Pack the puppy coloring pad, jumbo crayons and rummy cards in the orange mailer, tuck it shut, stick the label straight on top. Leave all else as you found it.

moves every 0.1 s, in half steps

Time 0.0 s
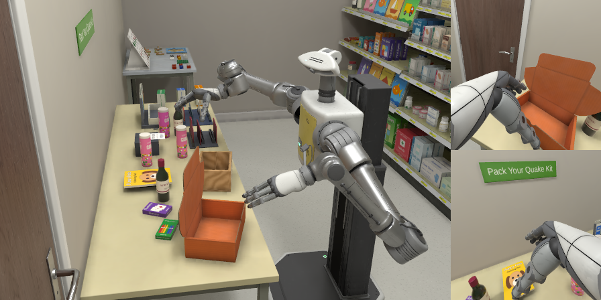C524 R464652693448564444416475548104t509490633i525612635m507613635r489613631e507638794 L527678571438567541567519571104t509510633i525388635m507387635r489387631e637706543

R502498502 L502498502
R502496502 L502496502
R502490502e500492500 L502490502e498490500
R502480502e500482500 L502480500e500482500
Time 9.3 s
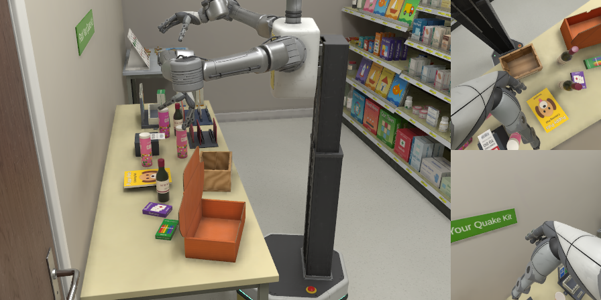C524 R441584763438564456428475565104t509490633i525612635m507613635r489613631e504570853 L448654684434572478428431492104t509510633i525388635m507387635r489387631e471591615

L498496478490478503500e493476507
L501498486494486501500e495488508
Le498494502
hold
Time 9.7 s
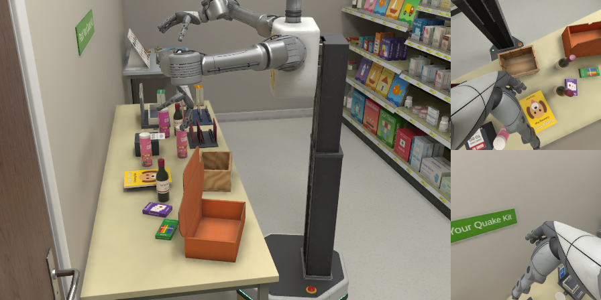C524 R441584763438564456428475565104t509490633i525612635m507613635r489613631e504570853 L447653681436569467430429488104t509510633i525388635m507387635r489387631e470587616

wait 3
L502498498
hold
L504496498
hold
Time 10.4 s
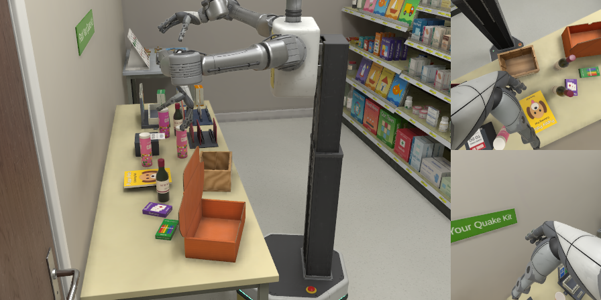C524 R441584763438564456428475565104t509490633i525612635m507613635r489613631e504570853 L447653680436569468430430488104t509510633i525388635m507387635r489387631e470587616

hold
L502502498
L502514498t501496501i500504501m500504500r500504500
L502530500t501493501i500507501m500507500r500507500
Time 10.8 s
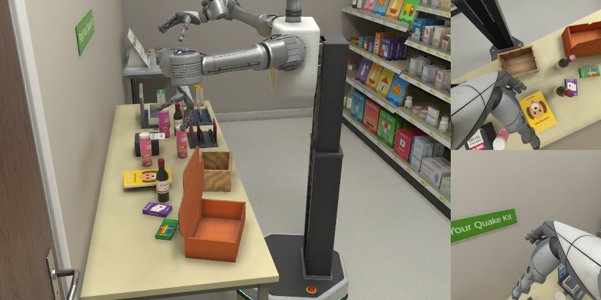C524 R441584763438564456428475565104t509490633i525612635m507613635r489613631e504570853 L447655680436569468430430488104t509509633i525389635m506388635r489388631e470588615

R502498498 L502546500t502490500i500510500m500510500r500510500
L502558500t502490500i500510500m500511500r500511500
L502564500t502490500i500510500m500511500r500511500
L502564500500500498500t502490500i500510500m500511500r500511500
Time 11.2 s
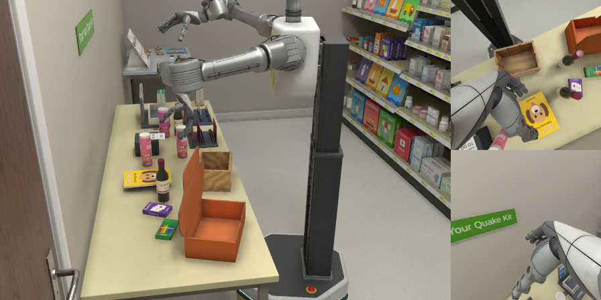C524 R441584763438564456428475565104t509490633i525612635m507613635r489613631e504570853 L447666681436569467430430488079t511497634i525402636m506401635r489401631e470595617

L504566500t502490500i500510500m500511500r500511500
L502566500t502490500i500510500m500511500r500511500
L502564502t502490500i500510500m500511500r500511500
L502564500502500498500t502490500i500510500m500511500r500511500e501536510
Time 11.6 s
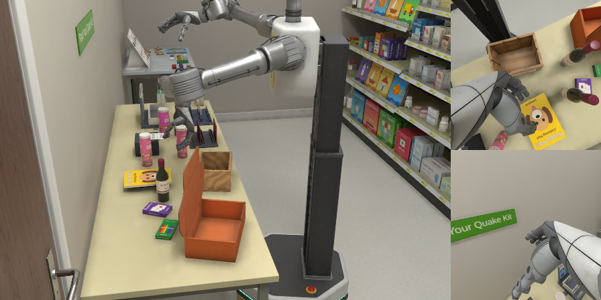C524 R441584763438564456428475565104t509490633i525612635m507613635r489613631e504570853 L447680681437570467429430488054t513484634i525414636m506415635r489415631e470603619

L502564500t502491500m500505500r500505500e501534510
L502564500t501493500i500506500m500505500r500505500
L502562500t500498500i500505500m500504500r500504500
L504562500t500498500
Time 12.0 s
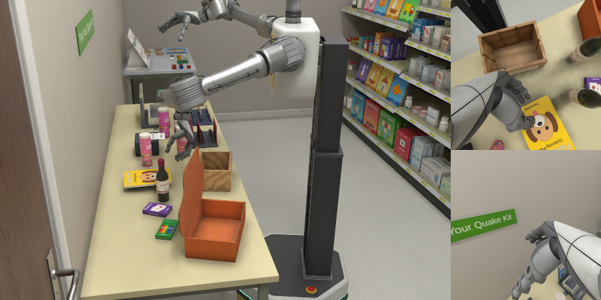C524 R441584763438564456428475565104t509490633i525612635m507613635r489613631e504570852 L447694681437571467429431487037t514476634i525423636m506423635r489422631e471611621

L502552500500502498500t500495499i500505499
L502538500t500500501i500500499
L502518500t500499500i500499500
hold
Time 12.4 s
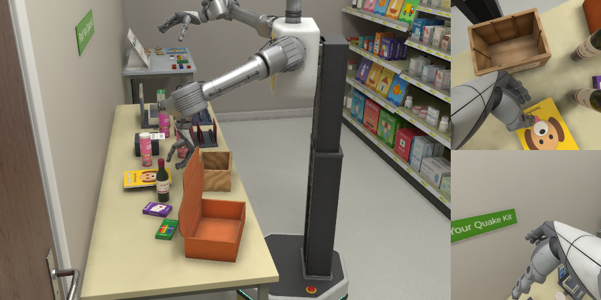C524 R441584763438564456428475565104t509490633i525612635m507613635r489613631e504570853 L447703681438571468428432488033t514474634i525425635m506425635r489424631e471616622

hold
hold
L498514500
L494530499502500498500
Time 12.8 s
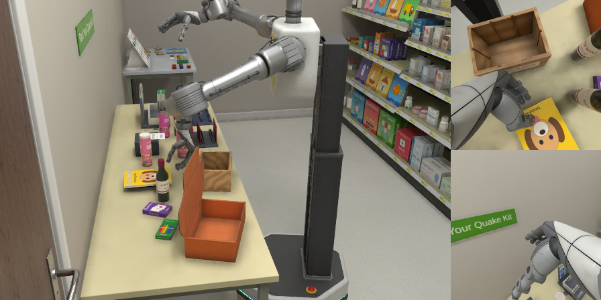C524 R441584763438564456428475565104t509490633i525612635m507613635r489613631e504570853 L447704681438571468428432488033t515474634i525424636m506425635r489424631e472617622

L492542499502500496500
L490544499502500496500
L488542497500500502500
L482532494499500508500
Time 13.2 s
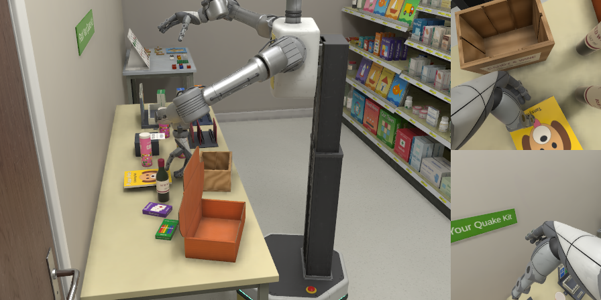C524 R441584763438564456428475565104t509490633i525612635m507613635r489613631e504570853 L444713681439573468427433487033t515473634i525424636m506425635r489424631e473622624

L475518494499500510500
L470506495
L468500495500500504500
L473500493m500498500
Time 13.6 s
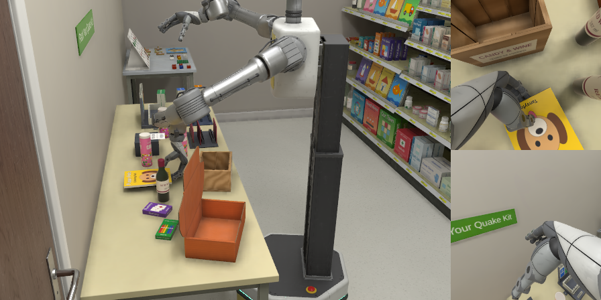C524 R441584763437564456428475565104t509490633i525612635m507613635r489613631e504570853 L438716680436570468430430487032t515473634i525424636m506426635r489424631e472623626

L484500494
L494500497m500497501
Lm500496501
hold
L500500498t500499500i500501500m500499501r500502500
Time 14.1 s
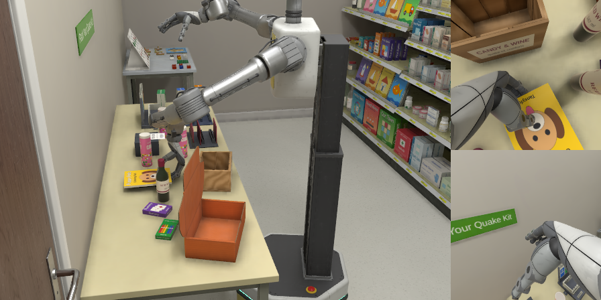C524 R441584763438564456428475565104t509490633i525612635m507613635r489613631e504570853 L436716680436570468430430487032t515473634i525424636m507426635r489424631e472623626

Lt501496501m500503501r500505500
Lr500505500
Lt501496500m500504500r500505500
Lt501495500m500505500r500505500
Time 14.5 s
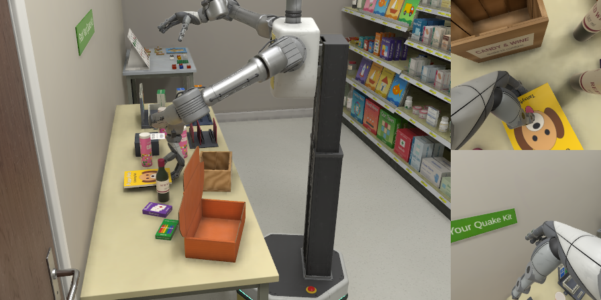C524 R441584763438564456428475565104t509490633i525612635m507613635r489613631e504570853 L436716679436569468430429487026t515469634i525424636m507430635r489430631e472623626

Lt501494500m500505500r500505500
Lm500505500r500505500
Lt501495500m500505500r500501500
Lt500500499m500505500
Lt500497499i500502500m500501500r500501500
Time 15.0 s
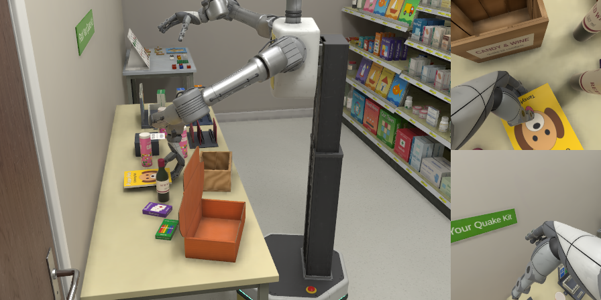C524 R441584763438564456428475565104t509490633i525612635m507613635r489613631e504570853 L436716679436569468430429487019t516466635i525425636m507436636r489433632e472623626

Lt501490497i500506499m500502498r500502499
Lt502482495i499509498m500503498r500503499
Lt502478493i499511497m500506497r500503499
Lt502480493
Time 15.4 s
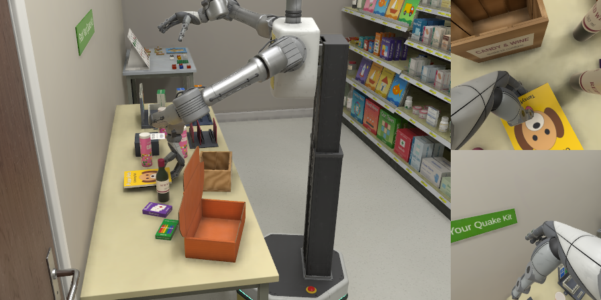C524 R441584763438564456428475565104t509490633i525612635m507613635r489613631e504570853 L436716679435569468431429487013t516462634i525429635m507437635r489435631e472623626

Lt502480493m499506497
Lt502480493r500502499
Lt501481493
L502498498500500500500t501481493i499507499
L502486500499500506500t501480493i499506499r500501500
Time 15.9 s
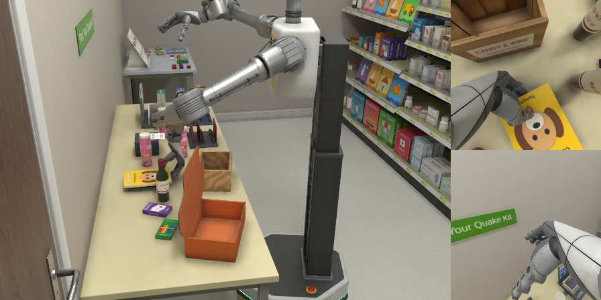C524 R441584763438564456428475565104t509490633i525612635m507613635r489613631e504570853 L436715679435568467431428488012t517462634i524430635m506437635r489436631e472622626

L504474500499500514500t501481493
L504460500498500518500t501482493i500507498m500507497r500502500
L506454499496500522500t500485495m500508497r500503499e490470495
L506446501496500524500t499487495m500509496r500503499
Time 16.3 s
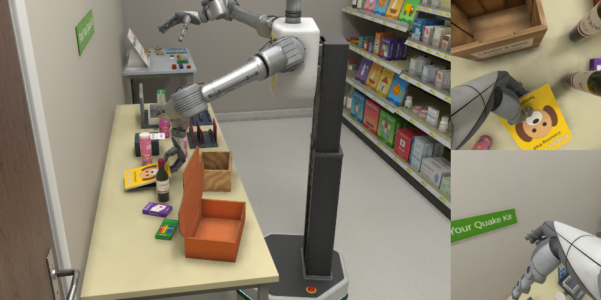C524 R441584763438564456428475565104t509490633i525612635m507613635r489613631e504570853 L436707679425557466442419490005t517457633i525433634m506437635r489437630e471618624

L504440500495498526500t499488495
L504434500495498528500t499487495r500501500
L504428500495500530500t499487495m500508497
L504426498493500529500t499486495i499502500
